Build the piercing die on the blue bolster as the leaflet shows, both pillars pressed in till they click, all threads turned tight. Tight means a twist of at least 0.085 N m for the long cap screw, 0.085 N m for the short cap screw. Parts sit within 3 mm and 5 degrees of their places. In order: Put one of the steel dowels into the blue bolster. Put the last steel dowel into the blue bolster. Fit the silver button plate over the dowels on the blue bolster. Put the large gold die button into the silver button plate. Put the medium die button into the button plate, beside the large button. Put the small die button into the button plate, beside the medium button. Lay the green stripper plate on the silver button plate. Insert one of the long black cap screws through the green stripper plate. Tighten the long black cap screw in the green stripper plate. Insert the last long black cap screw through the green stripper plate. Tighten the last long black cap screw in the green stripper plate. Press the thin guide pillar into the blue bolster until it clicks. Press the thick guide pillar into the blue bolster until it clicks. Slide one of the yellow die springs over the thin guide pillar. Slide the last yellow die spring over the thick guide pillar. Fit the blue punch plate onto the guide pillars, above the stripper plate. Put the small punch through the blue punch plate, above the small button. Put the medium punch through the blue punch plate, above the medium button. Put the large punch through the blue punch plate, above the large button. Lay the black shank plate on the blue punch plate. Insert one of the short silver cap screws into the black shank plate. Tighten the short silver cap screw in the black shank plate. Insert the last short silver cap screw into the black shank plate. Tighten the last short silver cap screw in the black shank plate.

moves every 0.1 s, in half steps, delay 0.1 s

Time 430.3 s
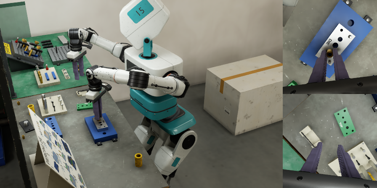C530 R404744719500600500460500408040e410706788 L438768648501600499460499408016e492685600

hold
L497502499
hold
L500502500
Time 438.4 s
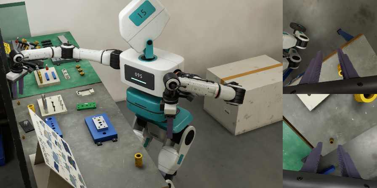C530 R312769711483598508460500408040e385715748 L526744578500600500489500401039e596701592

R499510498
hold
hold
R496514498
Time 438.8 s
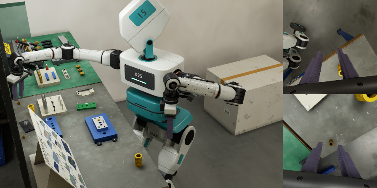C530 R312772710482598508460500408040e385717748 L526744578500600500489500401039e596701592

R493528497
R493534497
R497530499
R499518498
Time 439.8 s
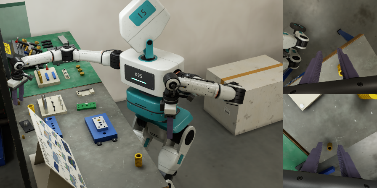C530 R311779710482598508460500408040e384719747 L526744578500600500489500401039e596701592

hold
hold
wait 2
R500494500
R502484499
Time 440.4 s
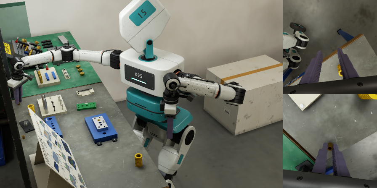C530 R311779710482598508460500408014e384719747 L526744578500600500489500401039e596701592

R509456492
R518432480
R535432459
R552446438e500476490
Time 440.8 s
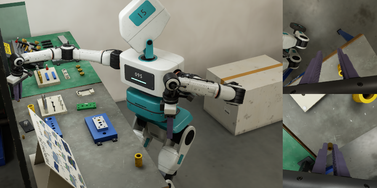C530 R313770708482598507460499408014e385716747 L526744578500600500489500401039e596701592

R564466423
R569480420500500500500
R570492418
R572496417
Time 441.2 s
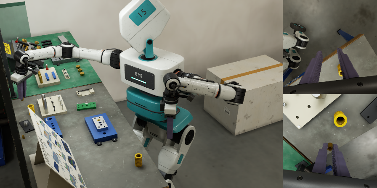C530 R326762692481598508460500408014e384713744 L526744578500600500489500401039e596701592

R572496417
R570496418
R570496418
R571496416e502484446
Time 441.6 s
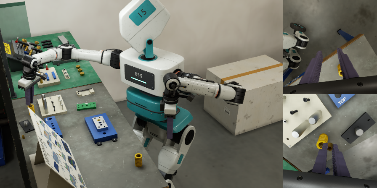C530 R341760674481598508460500408014e383712736 L526744578500600500489500401039e596701592

R571496416e503486437
R572494417e506488438
R574496421e508492437
R577496424
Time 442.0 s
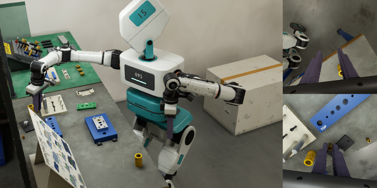C530 R357759656481598508460500408014e384709723 L526744578500600500489500401039e596701592

R586498437e513484448
R594498450e515476461
R601498468e514470471
R605500480e514470478
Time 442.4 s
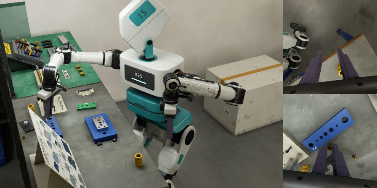C530 R376759642481598508460500408014e387706711 L526744578500600500489500401039e596701592

R608500492e513478479
R608500499
R609500504e514478478
R608500506e521466474
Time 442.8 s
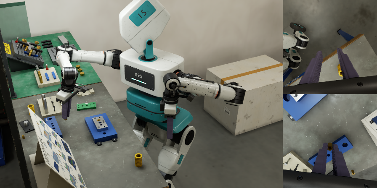C530 R399759640480598508460499408014e390701706 L526744578500600500489500401039e596701592

R609500508e523470470
R609502508
R607508508
R600516505
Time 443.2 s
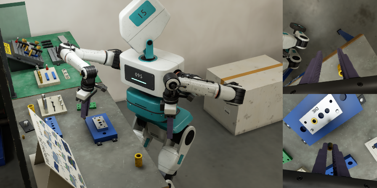C530 R423759641480598508460499408014e395695698 L526744578500600500489500401039e596701592

R573528504
R541534504
R516524502
R504508499
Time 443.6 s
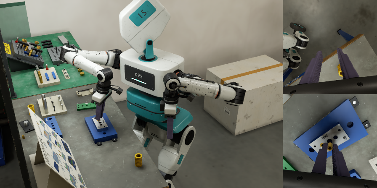C530 R439765642481598508460500408014e399695690 L526744578500600500489500401039e596701592

hold
hold
R499502498
hold
R500502500
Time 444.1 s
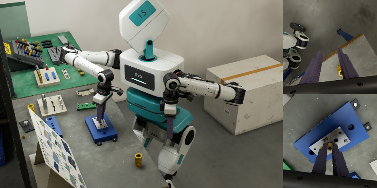C530 R440766642481598508460500408014e399696690 L526744578500600500489500401039e596701592

hold
hold
R498502501
hold
R500506500
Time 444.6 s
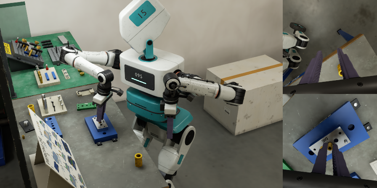C530 R440766642481598508460500408014e399696690 L526744578500600500489500401039e596701592

R500508500
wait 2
R500502500
hold
R500500500
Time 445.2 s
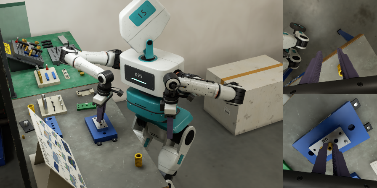C530 R440767642481598508460500408014e399696690 L526744578500600500489500401039e596701592

hold
hold
R500502500
hold
R500504500
hold
hold
hold
R498502501
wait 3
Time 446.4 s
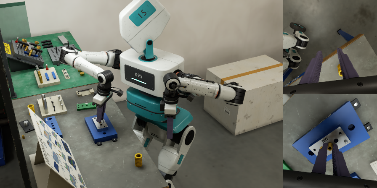C530 R439767642481598508460500408014e399696690 L526744578500600500489500401039e596701592

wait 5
R499502498
hold
R500502500
hold
hold
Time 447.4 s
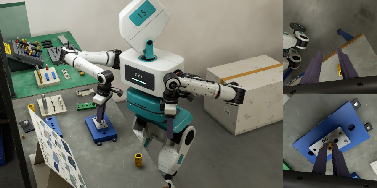C530 R439767642481598508460500408014e399696690 L526744578500600500489500401039e596701592

hold
hold
R498502501
hold
R500502500
R500504500
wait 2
R500502500
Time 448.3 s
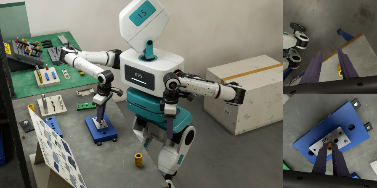C530 R439767642481598508460500408014e399696690 L526744578500600500489500401039e596701592

R500500500
hold
R502500499
hold
R500502500
R500504500
hold
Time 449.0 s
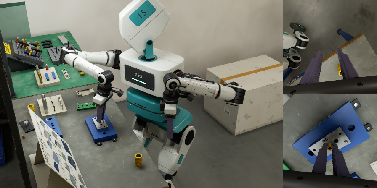C530 R440767642481598508460500408014e399696690 L526744578500600500489500401039e596701592

hold
hold
R500508500
R500514500
R500512500
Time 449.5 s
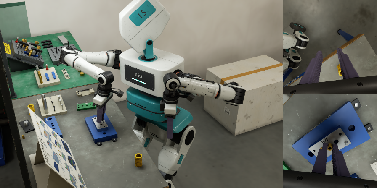C530 R440768642481598508460500408014e399697689 L526744578500600500489500401039e596701592

hold
hold
hold
R500498500500500500511
hold
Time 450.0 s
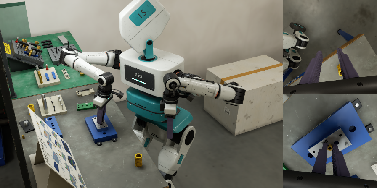C530 R440769642481598508460500408014e399698689 L526744578500600500489500401039e596701592

R500500500
hold
hold
hold
R500496500
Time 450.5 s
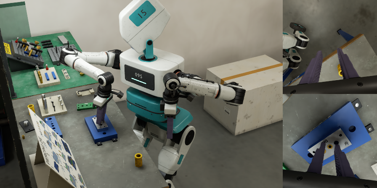C530 R440769642481598508460500408025e399697689 L526744578500600500489500401039e596701592

R496490501500500500511
R475482495500496500500
R448478492500494500500
R422486488500492500500e479500536
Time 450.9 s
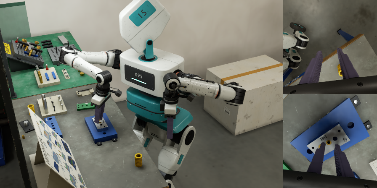C530 R436766641481598508462500408025e398697691 L526744578500600500489500401039e596701592

R405496485500490500500e475506541
R398500482500488500500
R398500482500488500500
R399500484500488500500
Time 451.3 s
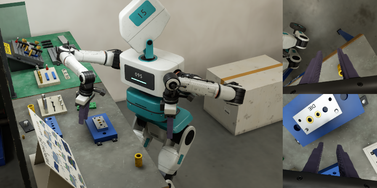C530 R415765638481598506469500405036e393698699 L526744578500600500489500401039e596701592

R399500484498488501500
R398502482499488503500
R397502483499488503500
R399500484498488501500
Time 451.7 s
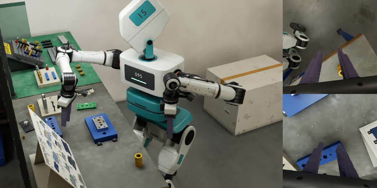C530 R393766634481598505478500402036e390702704 L526744578500600500489500401039e596701592

R399498484498488501500
R398500482499488503500
R398500482499488503500
R398500482501488502500
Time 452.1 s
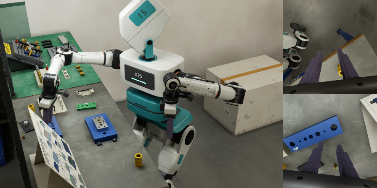C530 R371765631481598503487500401036e389704704 L526744578500600500489500401039e596701592

R400502481499488503500
R402508480498488501500
R408516482498488501500
R435526486499492503500
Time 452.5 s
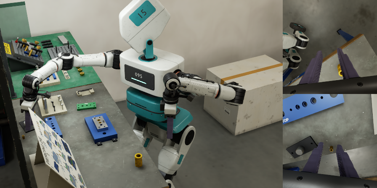C530 R349767628481598501495500400036e392707697 L526744578500600499489499401039e596701592

R464530490499496503500
R486520493
R496508498499498503500
R501500497
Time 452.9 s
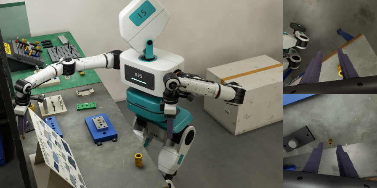C530 R342772626481598501498500400036e395711689 L526744578500600500489500401039e596701592

hold
R501502497
R499516498
R497530499
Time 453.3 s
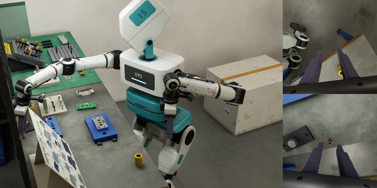C530 R342772626480598500499500400036e395711690 L526744578500600500489500401039e596701592

R498532501
R500528500
R500518500
hold
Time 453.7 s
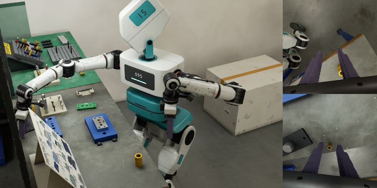C530 R342779626480598501499500400036e394714690 L526744578500600500489500401039e596701592

hold
R500498500500500500464
hold
hold
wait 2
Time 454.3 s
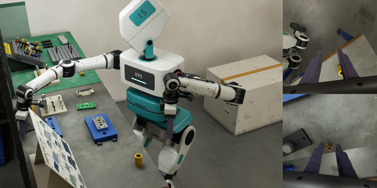C530 R342779626480598501499500400021e394714690 L526744578500600500489500401039e596701592

hold
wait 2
R500496500
R504488499
R528474503499498498500
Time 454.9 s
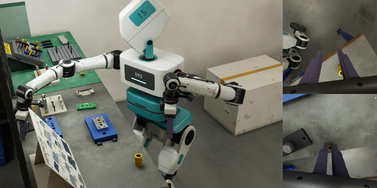C530 R342778626480598501499500400011e394714690 L526744578500600500489500401039e596701592

R555468506500494500500
R580472511500490500500
R597480511499490498500e480472557
R604484511501490497500
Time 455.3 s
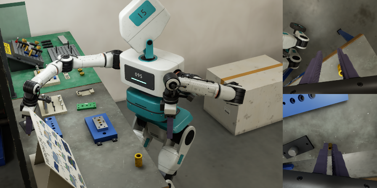C530 R352773627479598499503500400011e390710699 L526744578500600500489500401039e596701592

R605486513502488496500
R605486513501488497500
R604484511501488497500
R604484511502488499500
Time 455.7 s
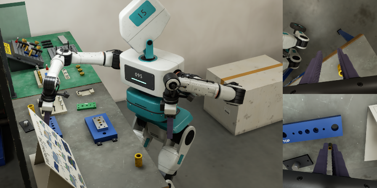C530 R375769629479598497512499401011e388705707 L526744578500600500489500401039e596701592

R606484510502488499500
R604486511502490499500
R604484511501490497500
R604484511501488497500
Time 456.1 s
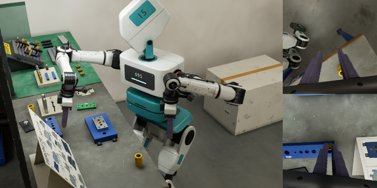C530 R397766632479598495520500402011e389702707 L526744578500600500489500401039e596701592

R604484511502488499500
R603484510502488499500e520474469
R603486510501488497500
R603492510501488497500
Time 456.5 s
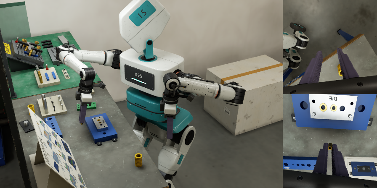C530 R420762634480598494529500404011e392698701 L526744578500600500489500401039e596701592

R597502511502490499500
R571516508502492499500
R539526505
R516522502499498498500
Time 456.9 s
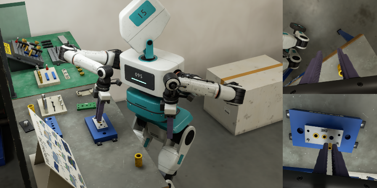C530 R440762637481598493536500407011e398695693 L526744578500600500489500401039e596701592

hold
hold
hold
R498504501
